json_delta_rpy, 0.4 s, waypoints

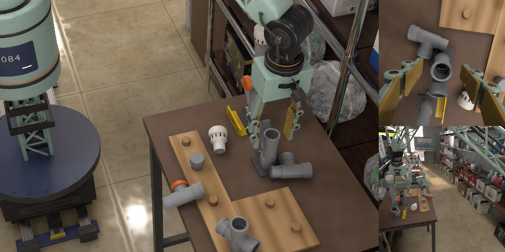R 778 581 126, 0 0 -100, -1 -100 0, 81. Camera 1746 9 1309, -65 23 -72, 32 95 2

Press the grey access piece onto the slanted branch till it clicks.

{"arm": {"position": {"x": 3.8, "y": -13.4, "z": 61.2}, "rotation": {"roll": -3.9, "pitch": 4.1, "yaw": 9.7}}}
